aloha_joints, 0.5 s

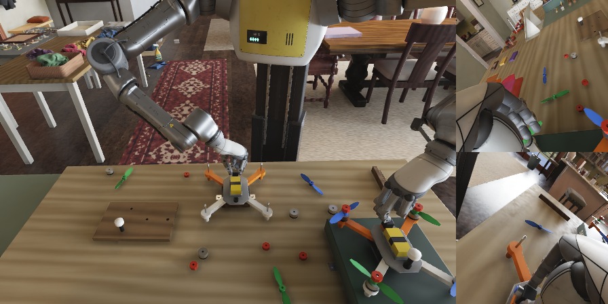R joints 58 44 -102 104 -92 25 129, 335 -48 897, 2 1 -100, -34 94 0, 6, tips 16 36 134, 17 67 135, 7 49 68, -12 47 60. L joints 61 94 -106 122 37 -9 39, 496 396 1039, 1 0 -100, -77 64 -1, 31, tips 15 -27 134, 25 -74 135, 7 -74 135, -11 -44 71. Torso joints 917. Base. Camera 1029 220 1532, -74 -31 -59, -37 93 -3
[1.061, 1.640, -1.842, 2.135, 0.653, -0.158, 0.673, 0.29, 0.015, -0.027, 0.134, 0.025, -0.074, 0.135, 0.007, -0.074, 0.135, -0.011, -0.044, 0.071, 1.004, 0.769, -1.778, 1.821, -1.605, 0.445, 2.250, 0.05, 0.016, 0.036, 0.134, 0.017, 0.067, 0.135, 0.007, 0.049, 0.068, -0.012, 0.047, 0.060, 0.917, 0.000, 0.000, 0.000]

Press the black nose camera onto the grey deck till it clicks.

[1.061, 1.640, -1.842, 2.135, 0.653, -0.158, 0.673, 0.29, 0.014, -0.027, 0.134, 0.025, -0.073, 0.135, 0.007, -0.075, 0.135, -0.011, -0.044, 0.070, 1.001, 0.764, -1.779, 1.813, -1.597, 0.450, 2.226, 0.00, 0.020, 0.074, 0.115, 0.025, 0.029, 0.114, 0.007, 0.049, 0.068, -0.012, 0.046, 0.060, 0.917, 0.000, 0.000, 0.000]
